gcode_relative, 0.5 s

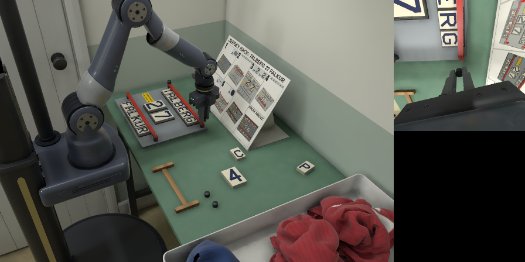R 494 -3 81, 0 0 -100, 97 24 0, 17. Base. Camera -65 -1043 925, 36 71 -61, 89 -45 0

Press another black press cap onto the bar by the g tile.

G91 G1 X5.6 Y22.1 Z-8.1 A0.0 B0.0 C0.0 S8.8
